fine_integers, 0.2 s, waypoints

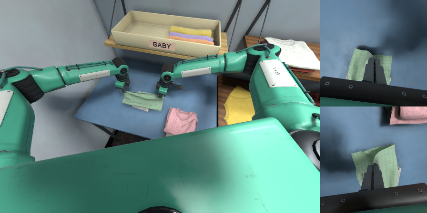R 540 -96 89, 2 18 -98, -93 36 5, 2. L 633 149 91, 2 18 -98, 93 -36 -4, 2. Base. Camera 122 -13 686, 49 -9 -87, -18 -98 0
53987,-9570,8922,-17029,24930,2085,183,63294,14927,9101,-24765,-16971,-1827,205,0,0,0

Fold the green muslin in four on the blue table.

55379,-10180,7334,-17107,25012,2487,288,64715,14249,7492,-24554,-16896,-1661,247,1,0,-5
